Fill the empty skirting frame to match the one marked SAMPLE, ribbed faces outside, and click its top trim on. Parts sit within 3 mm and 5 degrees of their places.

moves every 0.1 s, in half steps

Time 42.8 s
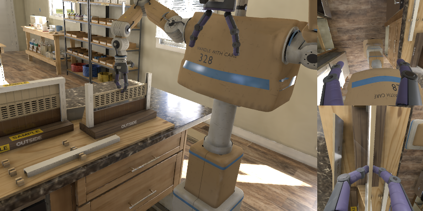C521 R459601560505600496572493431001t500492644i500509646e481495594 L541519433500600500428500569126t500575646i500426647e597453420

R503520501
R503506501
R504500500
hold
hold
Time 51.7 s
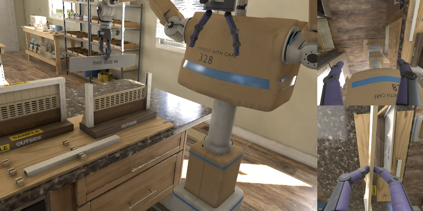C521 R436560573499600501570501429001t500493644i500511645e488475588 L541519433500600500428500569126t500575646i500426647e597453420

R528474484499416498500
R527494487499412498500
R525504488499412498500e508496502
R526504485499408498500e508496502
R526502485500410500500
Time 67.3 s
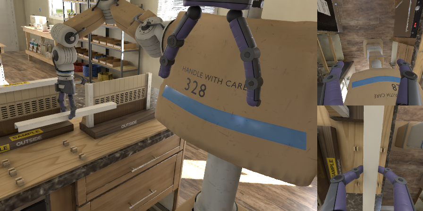C521 R417598477499600500574501432027t500479645i500522646e458498499 L517519336500600500428500569126t500575646i500426647e574453323

R473378529
R475380533e510440481
R486388543e513428474
R501400557e523428475
R531436577e541450495
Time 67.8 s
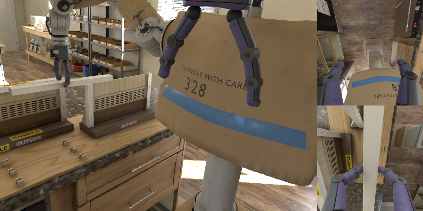C521 R411570488499600499573500432027t500479645i500522646e464483496 L517519336500600500428500569126t500575646i500426647e574453323

R557468594
R572490604
R576496606
R576498604
R574498600
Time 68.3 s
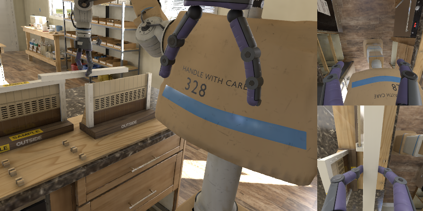C521 R427567513499600499573500432027t500479645i500522646e480478500 L518519336500600500428500569126t500575646i500426647e574453323

R574500600
R573502601
R574508603
R572516604
R568522597
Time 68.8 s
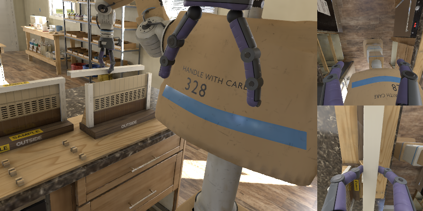C521 R445569540499600498573499432027t500479645i500522646e486480504 L518519336500600500428500569126t500575646i500426647e574453323

R560526588
R546522568
R532514546
R516504520
hold
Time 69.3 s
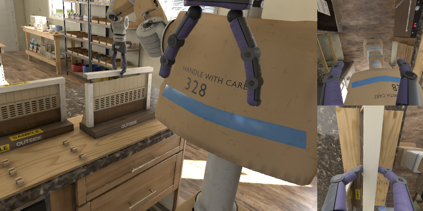C521 R456574556499600499573499432027t500479645i500522646e485487507 L518519336500600500428500569126t500575646i500426647e574453323

hold
hold
hold
R502498499
R501500497
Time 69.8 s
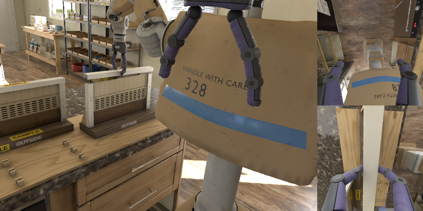C521 R456574556500600499573500432027t500479645i500522646e485487507 L518519336500600500428500569126t500575646i500426647e574453323

R501500497
R501498497
hold
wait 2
R503502498503500501500
R503510498504500500500
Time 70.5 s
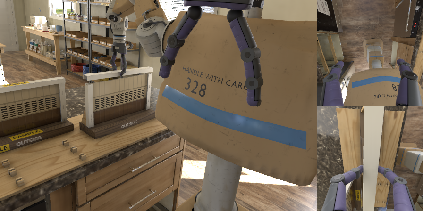C521 R455576555499600500573501432027t500479645i500522646e485487507 L518519336500600500428500569126t500575646i500426647e574453323

R503512498504500500500
R504510500504500500500
hold
R503500498
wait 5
R503494498
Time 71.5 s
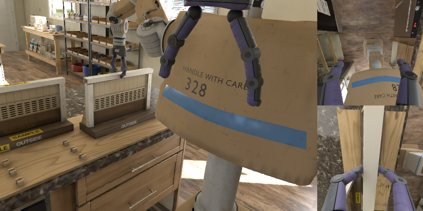C521 R456578556500600503573502432027t500479645i500522646e487488508 L518519336500600500428500569126t500575646i500426647e574453323

hold
R503496498
hold
hold
R502500499502498499500
R502504499
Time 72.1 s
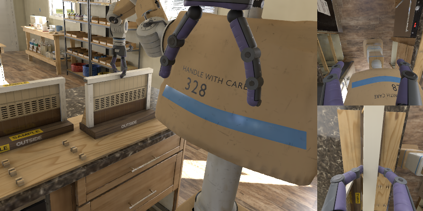C521 R456578556500600503574502432027t500479645i500522646e487488508 L518519336500600500428500569126t500575646i500426647e574453323

R502506499
R503508498
R503508498
R503508498
R502508499
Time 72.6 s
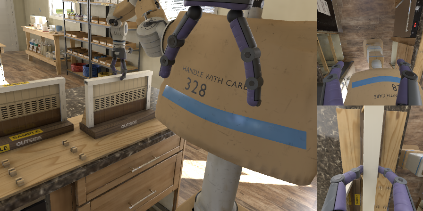C521 R455581556500600503574502432027t500479645i500522646e487489508 L518519336500600500428500569126t500575646i500426647e574453323

R503508498
R503508498
R503506498
R503506498
R503506498
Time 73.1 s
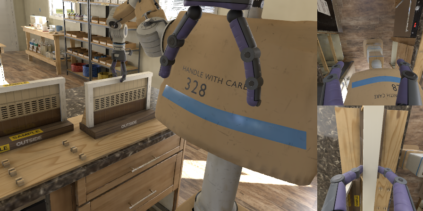C521 R455584556500600503573502432026t500479645i500522646e486491509 L518519336500600500428500569126t500575646i500426647e574453323

R503504498
hold
hold
R502506499
R502512499
R502516499
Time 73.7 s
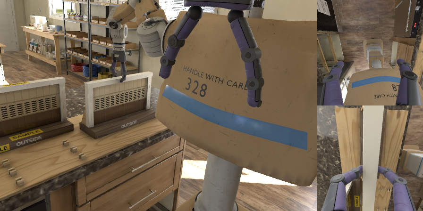C521 R456584556500600503573502432026t500479645i500521645e486492509 L518519336500600500428500569126t500575646i500426647e573453323

R502522499
R502524499
R503524501
R503524501i500454473
R503522501
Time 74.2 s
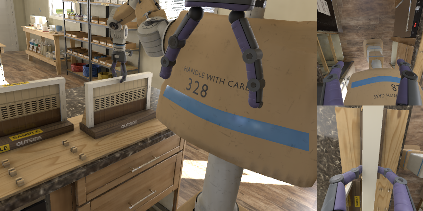C521 R456585556500600504573503432026t500478644i500521644e486493510 L518520335500600500428500569126t500575646i500426647e573453324

R502514499
R502504499
R502496499
R502492499
R503492498
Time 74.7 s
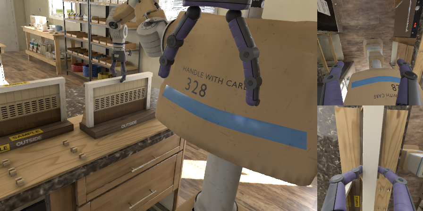C521 R455584556501600503573502432027t500479644i500521645e486491509 L517519337500600500428500569126t500575646i500426647e573453324

R503490498
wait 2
Ri500453471
hold
Rt500525489i500462481
R503494498t500509497i500486496
R503496498t500499500i500501500
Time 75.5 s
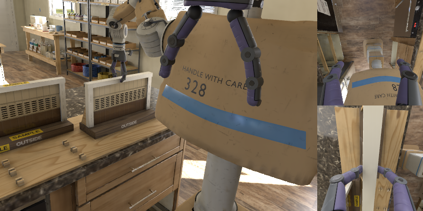C521 R456584556500600503574502432028t500477645i500522646e487491509 L518519336500600500428500569126t500575646i500426647e574453323

Rt500497500i500503500
R503494501t500496500i500505500
R502480499496500500500t500483500i500518500
R503462498494500501500t500472500i500528500
R508438493496500500500t500477500i500524500
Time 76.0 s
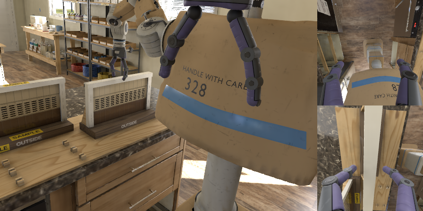C521 R456580556500600501574501432064t500459646i500539647e486489508 L518519336500600500428500569126t500575646i500426647e574453323

R516422484t500488500
R529416474
R537424467e540450477
R531444470e534472487
R523460480e528498500
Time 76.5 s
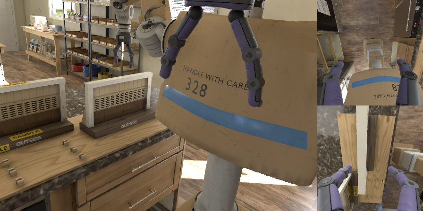C521 R462561549500600501574501432089t500447646i500553646e494477503 L518519336500600500428500569126t500575646i500426647e574453323

R513480490e514510508
R507494496
hold
hold
hold
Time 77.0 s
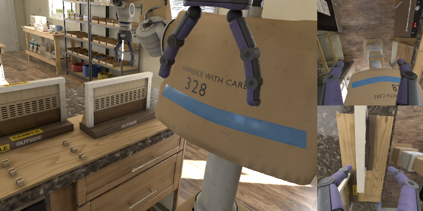C521 R463560549500600500574500432089t500447646i500553646e496478504 L518519336500600500428500569126t500575646i500426647e573453323

hold
hold
R502498499
hold
hold
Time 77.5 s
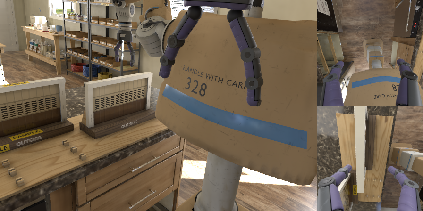C521 R463560549500600500574500432089t500447646i500553646e496478504 L518519336500600500428500569126t500575646i500426647e573453323

hold
hold
hold
hold
hold
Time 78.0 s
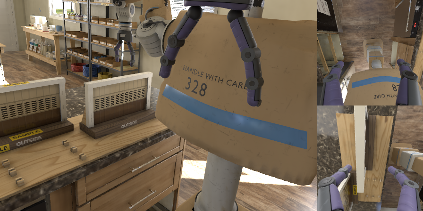C521 R463560549500600500574500432089t500447646i500553646e496478504 L518519336500600500428500569126t500575646i500426647e573453323

hold
hold
hold
hold
hold
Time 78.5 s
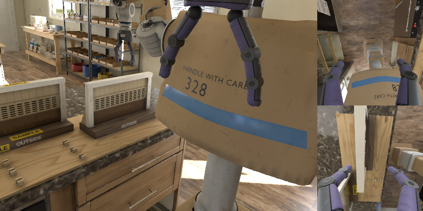C521 R463560549500600500574500432089t500447646i500553646e496478504 L518519336500600500428500569126t500575646i500426647e573453323

done
